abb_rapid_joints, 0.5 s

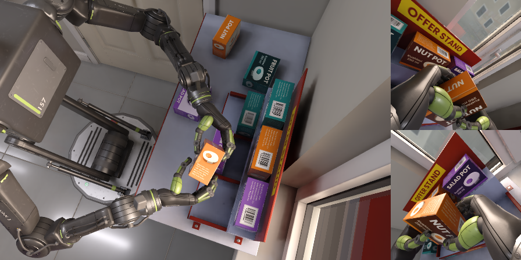R joints 23 32 -27 108 49 -36 90, 551 -73 203, 24 96 -12, 93 -26 -24, 70, tips 15 6 125, 21 90 125, 4 91 125, -12 91 122, -28 93 108. L joints 44 28 -45 99 57 -32 84, 565 -28 245, 3 -98 -17, -99 -5 13, 52, tips 15 -14 124, 21 -82 125, 4 -81 125, -12 -81 121, -28 -90 108. Torso joints 431. Base. Camera 634 -223 1030, -15 30 -94, 95 31 -6
T_ROB_R: MoveAbsJ [23.3,32.1,-26.7,108.3,48.7,-36.0,89.8], vmax, fine, tool0;
T_ROB_R: g_MoveTo 69.8;
T_ROB_R: Set_thumb [15.2,5.5,124.5];
T_ROB_R: Set_index [21.2,89.6,125.3];
T_ROB_R: Set_middle [3.9,91.1,125.1];
T_ROB_R: Set_ring [-12.0,91.3,122.0];
T_ROB_R: Set_little [-27.9,92.7,108.0];
T_ROB_L: MoveAbsJ [43.7,28.0,-45.1,98.6,57.2,-32.3,83.8], vmax, fine, tool0;
T_ROB_L: g_MoveTo 52.3;
T_ROB_L: Set_thumb [15.0,-14.0,124.2];
T_ROB_L: Set_index [21.2,-81.6,125.3];
T_ROB_L: Set_middle [3.8,-81.0,125.5];
T_ROB_L: Set_ring [-12.4,-81.4,121.2];
T_ROB_L: Set_little [-27.6,-89.7,108.4];
Set_torso [430.9];
Set_base [0.0,0.0,0.0];

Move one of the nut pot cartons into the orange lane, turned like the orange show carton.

T_ROB_R: MoveAbsJ [24.7,28.7,-27.1,108.1,44.9,-38.4,91.7], vmax, fine, tool0;
T_ROB_R: g_MoveTo 57.6;
T_ROB_R: Set_thumb [15.0,10.8,124.6];
T_ROB_R: Set_index [21.0,82.1,125.4];
T_ROB_R: Set_middle [4.0,83.3,125.2];
T_ROB_R: Set_ring [-12.6,79.9,122.0];
T_ROB_R: Set_little [-27.6,81.8,109.3];
T_ROB_L: MoveAbsJ [43.7,28.0,-45.0,98.6,57.2,-32.4,83.9], vmax, fine, tool0;
T_ROB_L: g_MoveTo 37.7;
T_ROB_L: Set_thumb [15.7,-28.4,122.1];
T_ROB_L: Set_index [21.2,-74.3,124.9];
T_ROB_L: Set_middle [3.9,-77.0,125.0];
T_ROB_L: Set_ring [-12.3,-80.3,121.0];
T_ROB_L: Set_little [-27.6,-89.1,108.6];
Set_base [0.0,-0.1,0.0];
